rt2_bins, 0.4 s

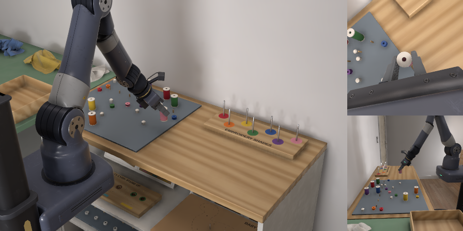R 526 -9 109, 54 -23 -81, -40 -92 0, 29. Base. Camera -700 -991 1009, 69 52 -51, 59 -80 -3

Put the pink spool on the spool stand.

0 161 61 139 128 127 121 199 128 128 128
